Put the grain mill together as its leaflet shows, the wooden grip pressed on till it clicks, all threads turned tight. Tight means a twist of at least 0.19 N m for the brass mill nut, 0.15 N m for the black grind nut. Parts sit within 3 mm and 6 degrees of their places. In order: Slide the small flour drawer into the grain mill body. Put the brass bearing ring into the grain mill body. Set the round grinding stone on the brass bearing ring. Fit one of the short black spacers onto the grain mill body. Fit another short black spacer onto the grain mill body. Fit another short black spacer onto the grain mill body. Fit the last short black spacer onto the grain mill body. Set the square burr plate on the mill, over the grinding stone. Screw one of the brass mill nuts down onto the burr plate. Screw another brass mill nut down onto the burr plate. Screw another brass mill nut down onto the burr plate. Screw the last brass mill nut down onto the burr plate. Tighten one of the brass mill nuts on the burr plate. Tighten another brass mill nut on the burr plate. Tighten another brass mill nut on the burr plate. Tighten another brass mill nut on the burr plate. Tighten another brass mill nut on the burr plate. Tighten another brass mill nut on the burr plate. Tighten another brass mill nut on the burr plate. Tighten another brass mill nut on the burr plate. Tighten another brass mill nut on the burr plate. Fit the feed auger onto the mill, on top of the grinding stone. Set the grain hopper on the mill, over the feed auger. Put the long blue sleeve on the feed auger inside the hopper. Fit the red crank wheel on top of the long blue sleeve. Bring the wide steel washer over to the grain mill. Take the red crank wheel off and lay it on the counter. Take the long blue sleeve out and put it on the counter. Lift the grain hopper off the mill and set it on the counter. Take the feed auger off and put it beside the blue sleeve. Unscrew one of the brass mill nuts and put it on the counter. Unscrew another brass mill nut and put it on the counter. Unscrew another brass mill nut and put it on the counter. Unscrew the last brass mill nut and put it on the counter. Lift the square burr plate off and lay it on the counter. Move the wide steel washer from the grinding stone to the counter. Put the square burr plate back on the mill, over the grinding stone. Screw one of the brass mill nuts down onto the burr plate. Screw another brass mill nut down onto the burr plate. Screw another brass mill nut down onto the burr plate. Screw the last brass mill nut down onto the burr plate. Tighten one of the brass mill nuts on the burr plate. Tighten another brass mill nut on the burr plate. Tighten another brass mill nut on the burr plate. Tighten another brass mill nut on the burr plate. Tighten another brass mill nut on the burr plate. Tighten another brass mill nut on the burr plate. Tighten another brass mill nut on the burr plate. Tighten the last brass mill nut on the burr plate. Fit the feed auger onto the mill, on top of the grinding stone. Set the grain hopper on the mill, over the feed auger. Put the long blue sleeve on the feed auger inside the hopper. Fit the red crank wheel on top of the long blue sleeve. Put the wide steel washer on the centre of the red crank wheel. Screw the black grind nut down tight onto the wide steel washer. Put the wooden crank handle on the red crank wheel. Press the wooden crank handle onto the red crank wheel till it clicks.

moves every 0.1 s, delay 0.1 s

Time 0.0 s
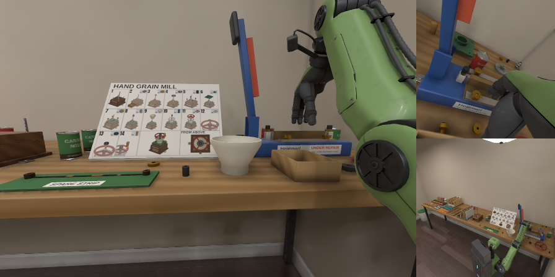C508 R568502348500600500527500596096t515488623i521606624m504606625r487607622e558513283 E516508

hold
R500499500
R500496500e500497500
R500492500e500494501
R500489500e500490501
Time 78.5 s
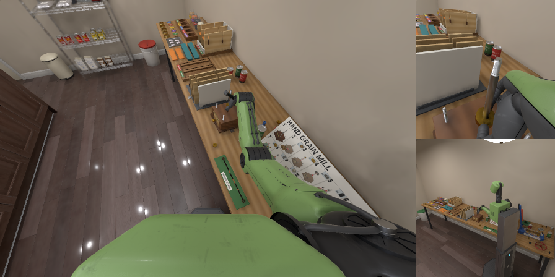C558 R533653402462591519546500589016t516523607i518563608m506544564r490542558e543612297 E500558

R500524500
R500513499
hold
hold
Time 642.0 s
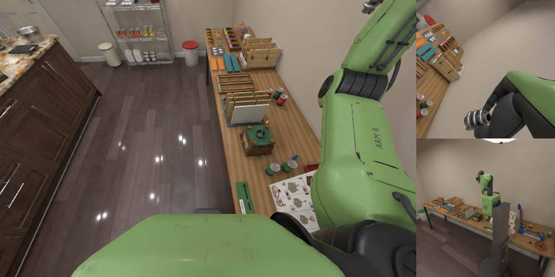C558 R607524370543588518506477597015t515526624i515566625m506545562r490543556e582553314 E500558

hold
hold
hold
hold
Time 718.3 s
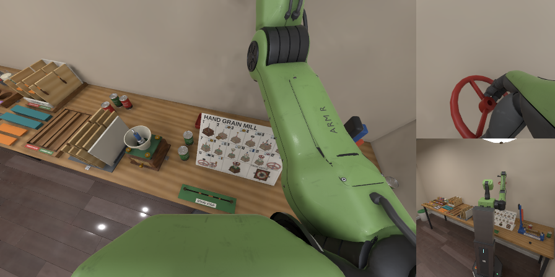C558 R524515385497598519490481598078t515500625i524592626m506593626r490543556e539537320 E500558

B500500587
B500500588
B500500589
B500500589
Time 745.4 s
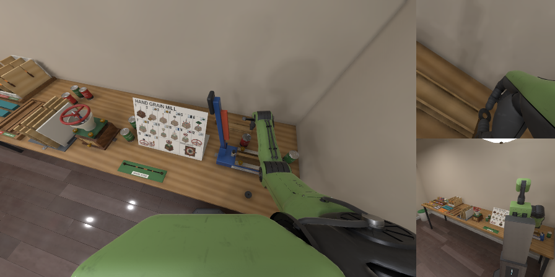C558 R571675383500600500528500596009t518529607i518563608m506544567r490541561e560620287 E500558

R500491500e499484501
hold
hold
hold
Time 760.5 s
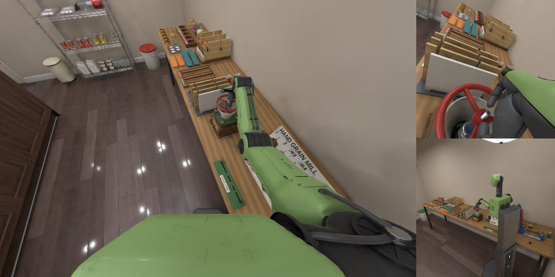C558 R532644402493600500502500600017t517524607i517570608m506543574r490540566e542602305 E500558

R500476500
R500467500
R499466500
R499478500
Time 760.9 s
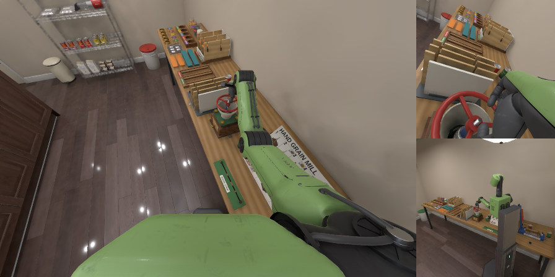C558 R532633403493600500502500600019t517523606i517571608m506543574r490540566e542600307 E500558

hold
hold
hold
hold
hold
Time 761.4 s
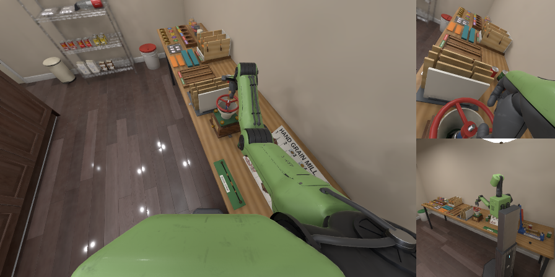C558 R532630403493600500502500600019t517523606i517571608m506543574r490540566e542599307 E500558

Rt500498504i500503506m499500505
Rt501489514i501514515m499505523
Rt502477517i503526516m498529544
Rt498469512i506529509m499554544
Rt498476504i505517503m500551526
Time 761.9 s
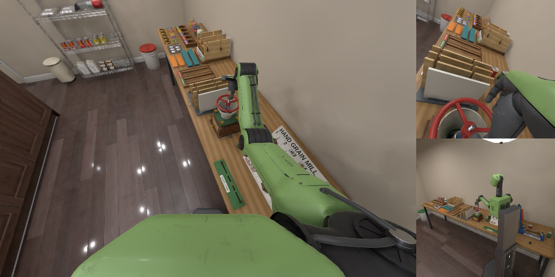C558 R532630403493600500502500600054t518506622i518592625m504557610r490540566e542599307 E500558

Rt497488499i504507499m503537506
Rt499496499i502502500
hold
Rm500502500
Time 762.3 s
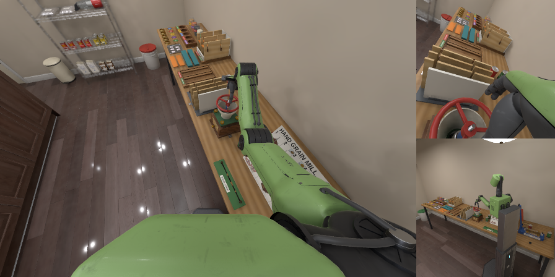C558 R532630403493600500502500600096t515488623i523605624m506605625r490540566e542599307 E500558

hold
R504500498
R516501495500504499500
R530502490499507499500
R539502486499509499500
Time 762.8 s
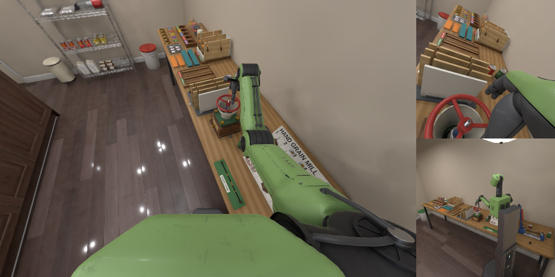C558 R537630401493600500505500600096t515488623i524605624m506606625r490540566e543600307 E500558

R543502483499510499500
R543500481499511498500
R543499479499511498500
R542498477500511497500
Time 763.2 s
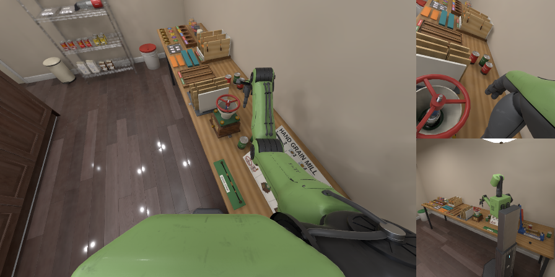C558 R554630394495600500520501598096t515488623i524605624m506606625r490540566e552606302 E500558

R539497476500510497500
R534496477499509497500
R527497481499507497500
R515498490
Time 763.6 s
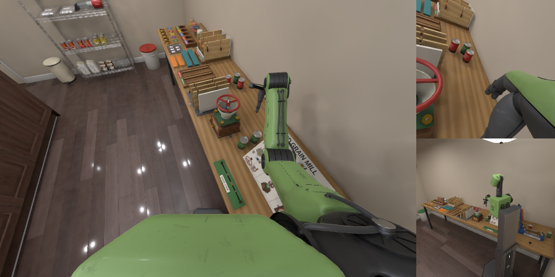C558 R570629385499600500534500594096t515488623i524605624m506606625r490540566e561611295 E500558

hold
R499499500500500500500
R499500500
hold
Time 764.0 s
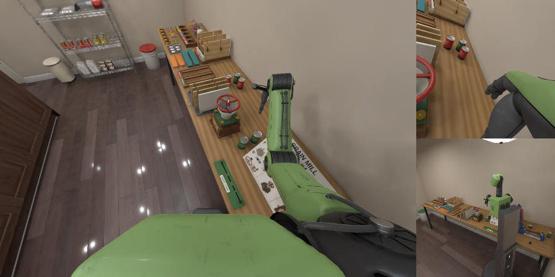C558 R572629383500600500536500593096t515488623i524605624m506606625r490540566e564612293 E500558

B500500502
B500500513
B500500531
R498500501 B500500550
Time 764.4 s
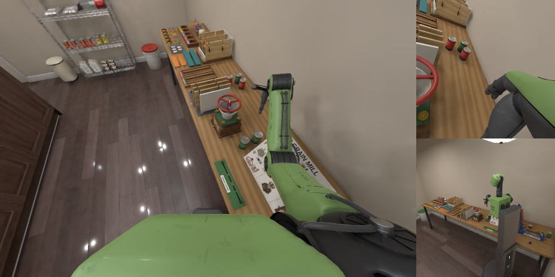C558 R572629383500600500536500593096t515488623i524605624m506606625r490540566e564612293 E500558

R497500502 B500500560
B500500562
R499499500 B501500555
B501500541
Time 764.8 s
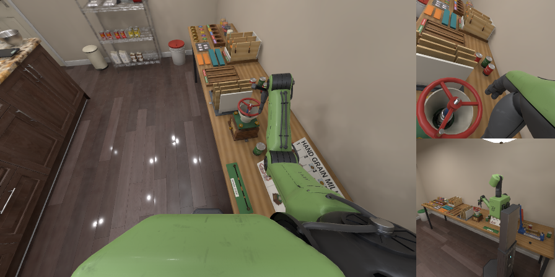C558 R572629383500600500535500594096t515488623i524605624m506606625r490540566e566612292 E500558

B501500522
R502500499
R502500499
hold
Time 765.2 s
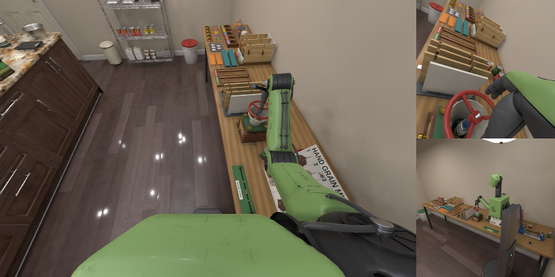C558 R572629383500600500535500594096t515488623i524605624m506606625r490540566e564612294 E500558

hold
R499500500
hold
hold
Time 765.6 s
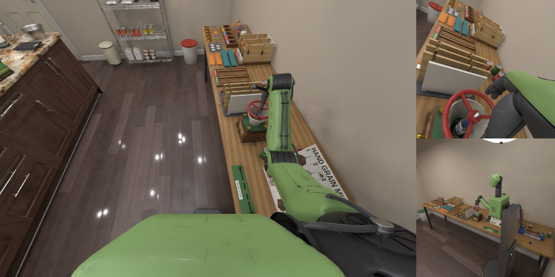C558 R572629383500600500535500593096t515488623i524605624m506606625r490540566e564612294 E500558

R500502500
R501512499
R502522498
R502528498
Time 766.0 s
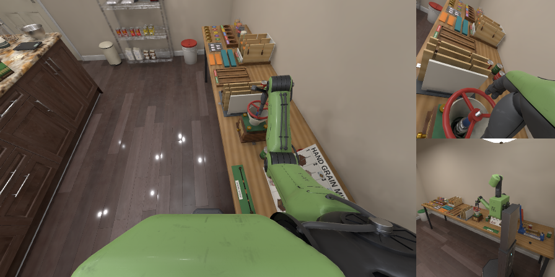C558 R572632383500600500535500594096t515488623i524605624m506606625r490540566e564613293 E500558

R502529499
R501525500500499500500
R500518500
R499509500
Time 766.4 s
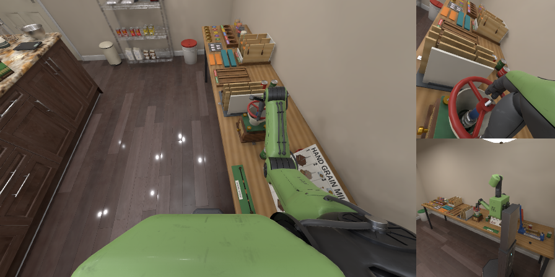C558 R573643383500600500535500594096t515488623i524605624m506606625r490540566e564616289 E500558

hold
R500500500
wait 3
Rt500505501i500492501m500495500
hold
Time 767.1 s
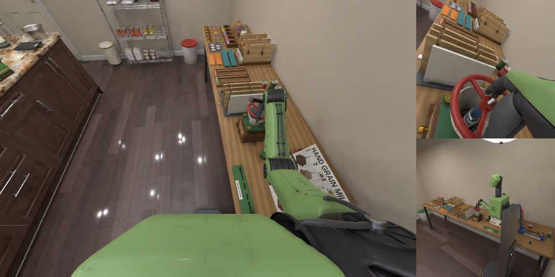C558 R573644383500600500535500594096t515488623i524605624m506606625r490540566e564616289 E500558

Rt500505501i500493500m500495500
Rt500507500i500495500m500494500
Rt500506500i500495500
Rt500505500i500494500m500495500
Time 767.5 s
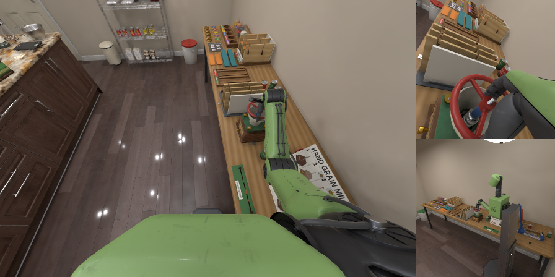C558 R573644383500600500535500594085t515496624i524595625m506598625r490540566e564616289 E500558

Rt500501500i500499500m500495500
Rm500495500
Rm500495500
Rt500509501i500495501m500497500r500500499
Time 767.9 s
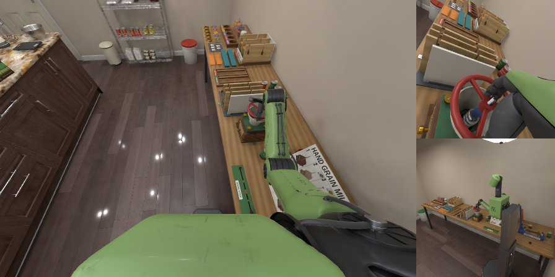C558 R573644383500600500535500594081t515497624i524594625m506593625r490540566e564616289 E500558

Rt500521501i499488501m500492500r500500497
Rt501533499i499483500m500486499
Rt501534498i499482500m500484499r500500497
Rr500500497
Rr500500497
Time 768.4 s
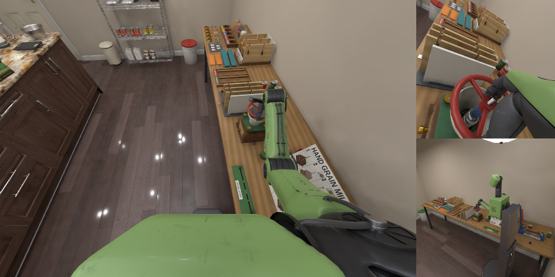C558 R573644383500600500535500594078t515500624i524592625m506593625r490540563e564616289 E500558

Rt502533498r500500497
Rr500500497
R500497500
R500491500r500501498
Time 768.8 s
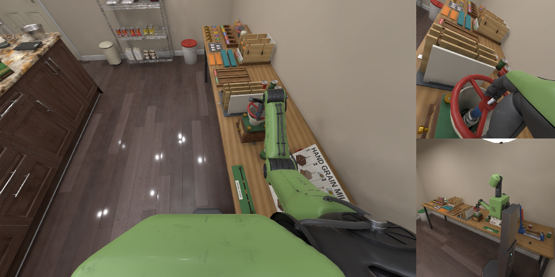C558 R573644383500600500535500594077t515500624i524592625m506593625r490540559e564616289 E500558

R500486500
R499483500
R499482500501501500500r500501499
R500482500
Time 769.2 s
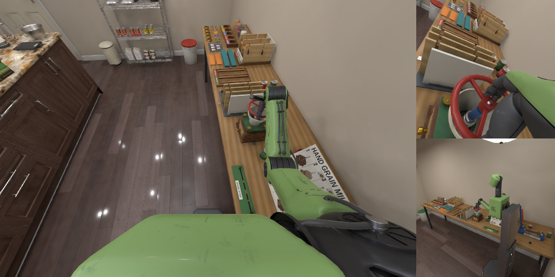C558 R573640382500600499535500594077t515500624i524592625m506593625r490541557e564615290 E500558

R500484500500501500500
R500485499r499501499
R500487500
hold
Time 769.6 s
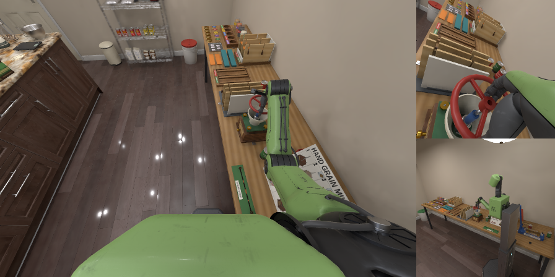C558 R573634382500600500536500593077t515500624i524592625m506593625r490542556e564614292 E500558

hold
hold
R500485499
R500472500500501500500
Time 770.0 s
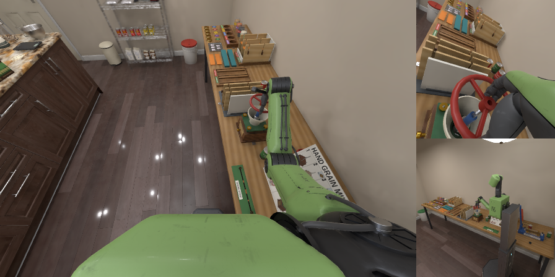C558 R573632383500600500536500593077t515500624i524592625m506593625r489543556e564613292 E500558

R500476500
R500491500
hold
hold
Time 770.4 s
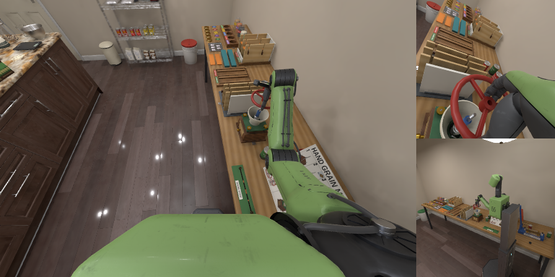C558 R573625383500600499537500593077t515500624i524592625m506593625r489543556e565610295 E500558

hold
Rt503533498 B500500501
B500500511
B500500527
R498499500 B500500540
